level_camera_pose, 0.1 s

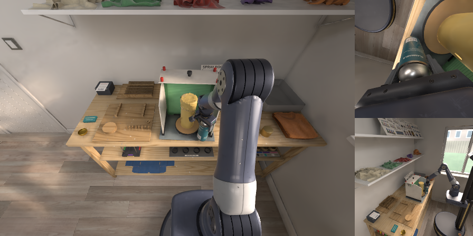R 167 653 507, 13 99 11, -65 0 76, 65. Base. Head 0 49. Camera 786, 0 75 66, 100 0 0
R542663377513599511435500576065 B500500500 E500500

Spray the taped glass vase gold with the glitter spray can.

R542664376513599511434500575082
